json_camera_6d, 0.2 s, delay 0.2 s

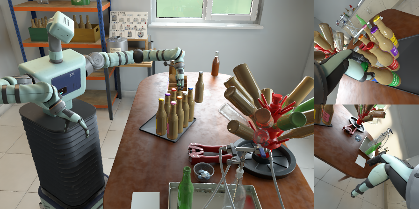R -329 115 1064, 1 87 49, 97 12 -22, 81, tips 13 -10 103, 18 89 104, 3 90 105. L 133 -102 1581, 0 87 49, -22 -48 85, 19, tips 13 -23 104, 20 -55 105, 5 -55 105. Base. Camera 899, 0 -87 -49
{"right": {"position": [-0.329, 0.115, 1.064], "rotation": [0.250, -0.476, 0.843, 0.968, 0.117, -0.221], "gripper": 0.081, "thumb": [0.013, -0.010, 0.103], "index": [0.018, 0.089, 0.104], "middle": [0.003, 0.090, 0.105]}, "left": {"position": [0.133, -0.102, 1.581], "rotation": [-0.976, 0.107, -0.189, -0.217, -0.478, 0.851], "gripper": 0.019, "thumb": [0.013, -0.023, 0.104], "index": [0.020, -0.055, 0.105], "middle": [0.005, -0.055, 0.105]}, "base": [0.000, 0.000, 0.000]}

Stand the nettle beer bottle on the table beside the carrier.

{"right": {"position": [-0.330, 0.114, 1.064], "rotation": [0.250, -0.476, 0.843, 0.968, 0.117, -0.221], "gripper": 0.081, "thumb": [0.013, -0.010, 0.103], "index": [0.018, 0.089, 0.104], "middle": [0.003, 0.090, 0.105]}, "left": {"position": [0.129, -0.132, 1.581], "rotation": [-0.964, 0.128, -0.232, -0.265, -0.472, 0.841], "gripper": 0.005, "thumb": [0.015, -0.043, 0.098], "index": [0.018, -0.044, 0.102], "middle": [0.005, -0.045, 0.101]}, "base": [0.000, 0.000, 0.000]}
